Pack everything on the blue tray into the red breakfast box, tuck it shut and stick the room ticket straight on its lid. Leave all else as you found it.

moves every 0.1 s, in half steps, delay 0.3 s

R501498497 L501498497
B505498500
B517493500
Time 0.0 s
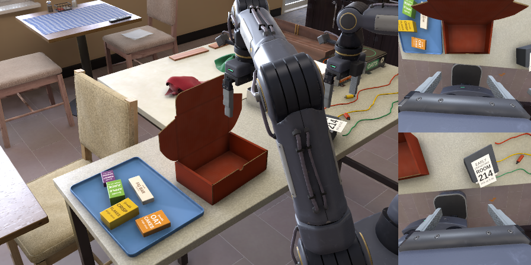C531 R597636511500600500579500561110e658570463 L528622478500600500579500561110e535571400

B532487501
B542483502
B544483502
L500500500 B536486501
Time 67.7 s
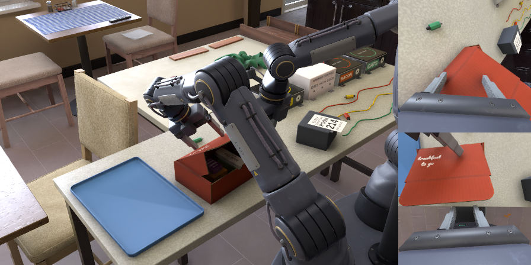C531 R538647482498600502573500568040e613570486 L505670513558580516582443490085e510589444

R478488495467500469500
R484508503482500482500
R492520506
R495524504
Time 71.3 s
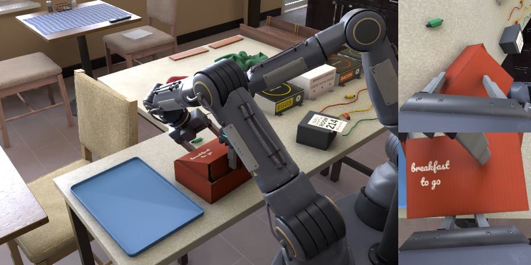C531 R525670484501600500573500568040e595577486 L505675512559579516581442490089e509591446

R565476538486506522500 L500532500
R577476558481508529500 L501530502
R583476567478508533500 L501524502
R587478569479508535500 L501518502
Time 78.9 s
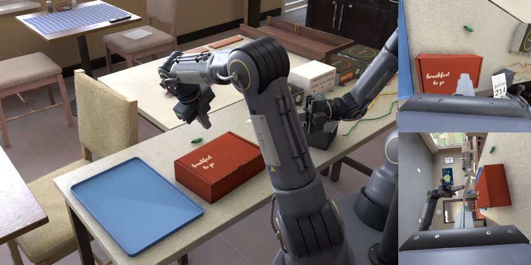C531 R549653511402501479501600500000e639581513 L503653507533590529567456560000e526574429

R423522464500510500500
R452540474
R481548487
R497542495
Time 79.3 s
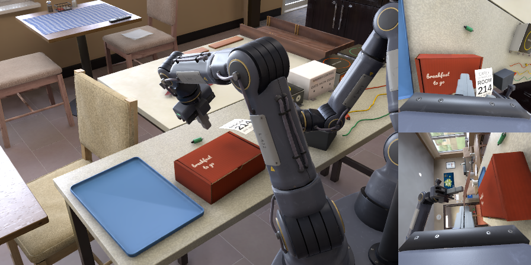C531 R532655504401500484500600500000e625585517 L503653507533590529567456560000e526574429

R503528496
hold
hold
hold
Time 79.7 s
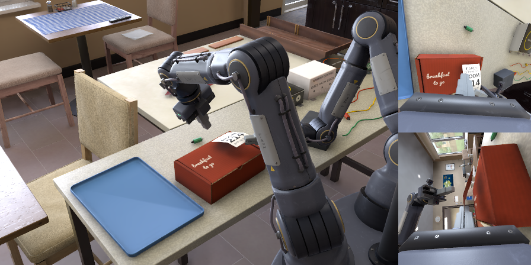C531 R530664502401501485501600500000e617592524 L503653507533590529567456560000e526574429

R500500500
L502500499
L509506505
L519514513
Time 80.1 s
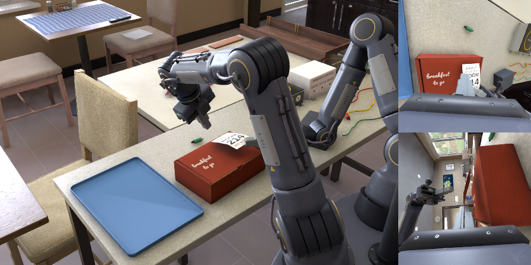C531 R530664502401501486501600500000e617592524 L503653507533590529567456560000e526574429

L535526527
L547538537
R500502500 L551546542
R498508501 L547550537
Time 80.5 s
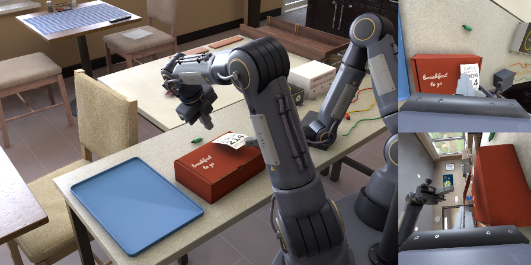C531 R530664502401501486501600500000e616592524 L507656510533590529567456560000e527574431

R499512503501502502500 L529550524
R499512503 L511550510e502514528
R497512504 L503538501
R497510504 L500524500
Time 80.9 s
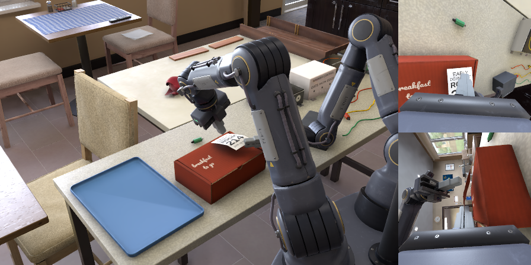C531 R529666503401500486500600501000e615594525 L516668518533590529567456560000e529577439

L500514500
L499514498
hold
L499510498
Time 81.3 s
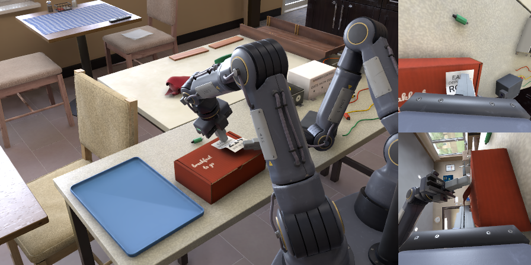C531 R529668504401500486500600501000e614596527 L516672518533590529567456560000e528579442

hold
hold
R502498495500500500510
R503498496500500500509
R501496497
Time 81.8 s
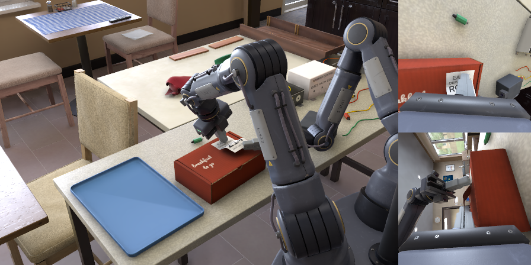C531 R529668504401500487500600501000e614596527 L516673518533590530567456560000e528579442

R501496497
hold
hold
R507498497
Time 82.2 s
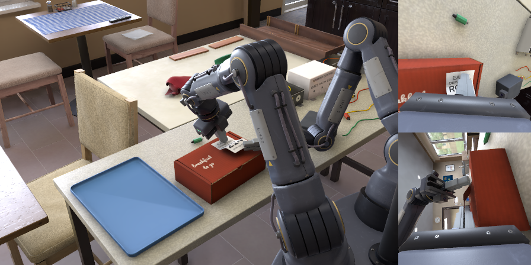C531 R529668503401500487500600500008e614596526 L516673518533590530567456560000e528579442

R518498496 L499510498
R535498494 L499512498
R550498494500498500500
R545494496502496490500
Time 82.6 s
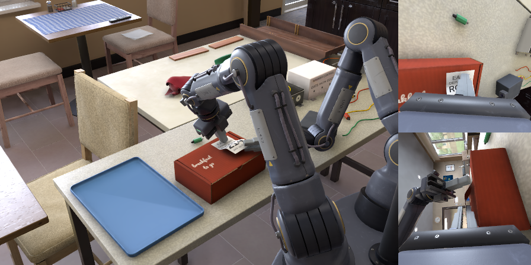C531 R530668503401500486500600500008e615596527 L516673518533590530567456560000e528579442

R523488502505492473500
R499486512507482463500
R477490522509468467500
R462494532508460472500
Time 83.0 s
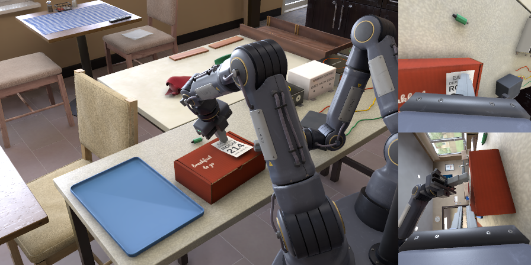C531 R538667502401506485505600501008e623588521 L516673518533590530567456560000e528579442

R452498534509456478500
R441504529506464484500
R431512518502480490500
R435516509500492496500
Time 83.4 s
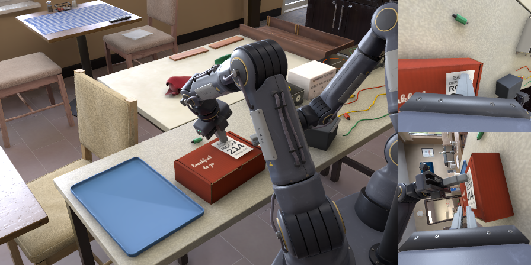C531 R533665508411528464526596512008e624583515 L516673518533590530567456560000e528579442

R451520504
R474522501
R491522500
R501516497
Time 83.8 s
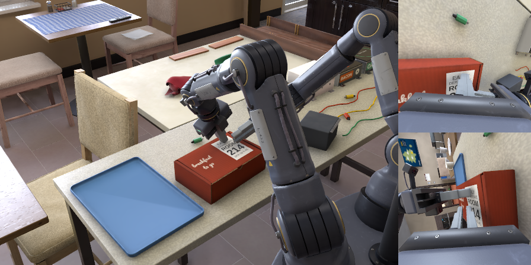C531 R520668512419535452530594517008e613589519 L516673518533590530567456560000e528579442

R508514489
R515514481
R525514473
R531516463500498496500 L498510501501498502500
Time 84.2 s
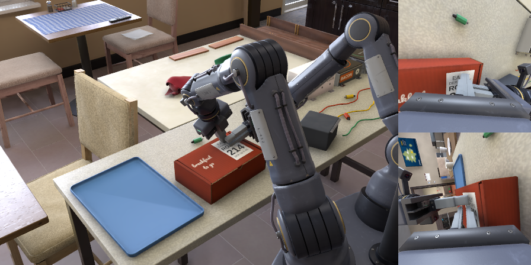C531 R518671511419533452529594517007e612590521 L516673518533590530567456560000e528579442

R533516462
R534516459
R534516459
R534516459
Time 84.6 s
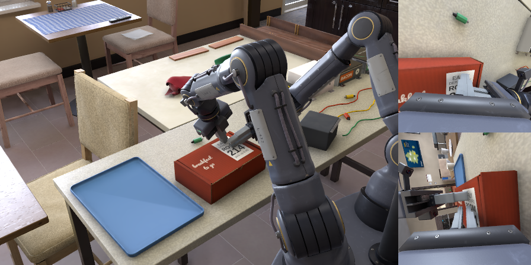C531 R521670509417532455527595518007e615589520 L516673518533590530566455560000e528579442

R534516459
R532516460
R529516464
R523512469 L498508501
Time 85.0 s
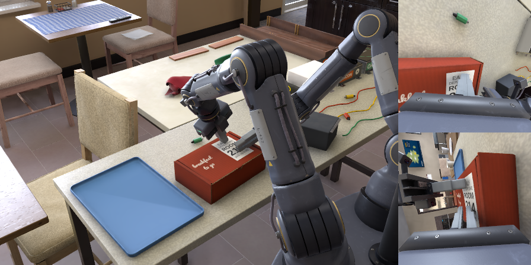C531 R526671503417532455527595518007e618587519 L516673518533590530566455560000e528579442

R517504476 L498502501
R513492481 L498496501
R508476485 L498488501501500502500
R502466495 L497484499
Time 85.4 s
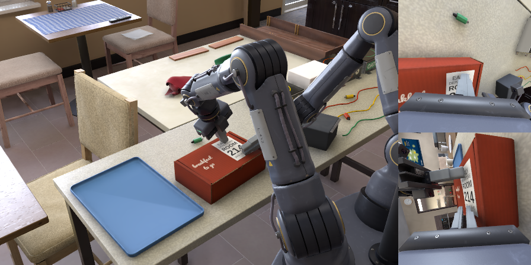C531 R529671500417532455527595518007e620586518 L516673518533590530566456560000e528579442

R501472497 L501482497
R501484497 L501486497
hold
R502498499
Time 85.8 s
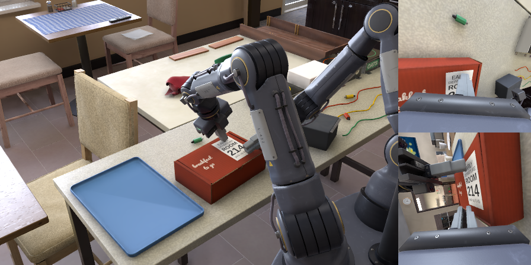C531 R530666498419534453529594517008e623582514 L516671518533590530566456560000e529578441

hold
hold
hold
hold
R501502497
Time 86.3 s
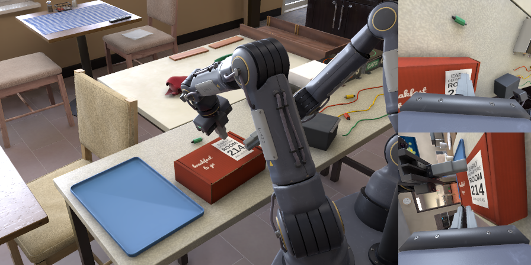C531 R530665498419534453530594517008e623582513 L516669518532590530566456560000e529578440

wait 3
R507492501500500500540 L497488495500500500540
R512480503500500500540 L490472489500500500540
R523464507500500500540 L481448478500500500540
R535452512500500500540 L471430467500500500540
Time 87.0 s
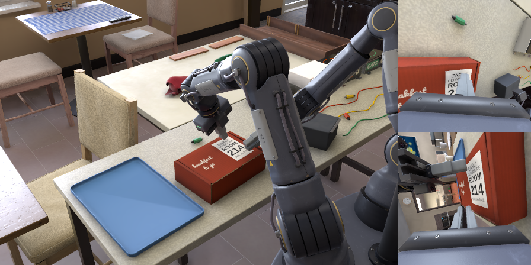C531 R530665498419534453530594517008e623582513 L516669518533590530566456560000e529578440

R553450523500500500540 L464422462500500500540
R567454532500500500537 L460424459
R567462534 L469444468
R556472529 L482466480
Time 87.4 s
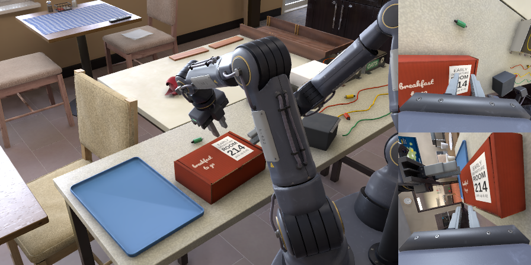C531 R536657500419534453530594517030e632577507 L511658513533590530566456560041e528574432

R542480522 L490486489
R526488512
R512494506
hold
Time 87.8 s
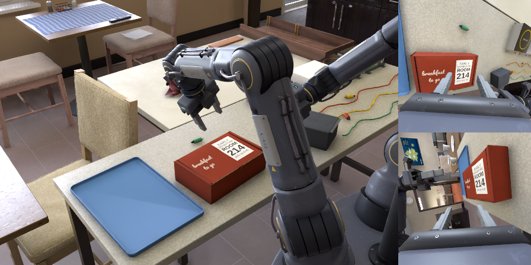C531 R549650507419534453530594517060e641574501 L505648508533590530566456560059e527573427

hold
hold
R501498497
L502498499
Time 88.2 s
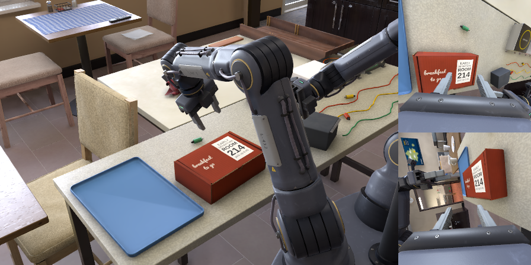C531 R551649509419534453530594517060e641574500 L505647508533590529566456560059e527573427

hold
hold
hold
hold
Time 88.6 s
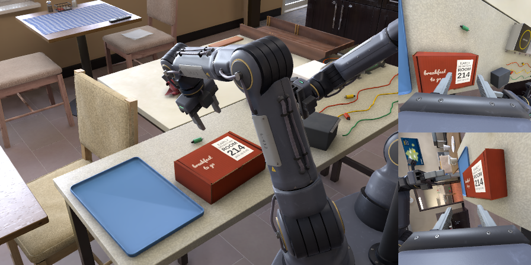C531 R551649508419534453530594517060e641574500 L505647508533590529566456560059e527573427

hold
hold
hold
hold
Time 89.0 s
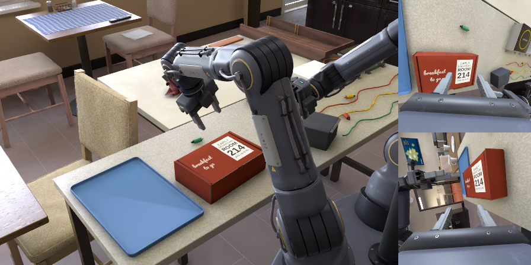C531 R551649508419534453530594517060e641574500 L505647508533590529566456560059e527573427

done
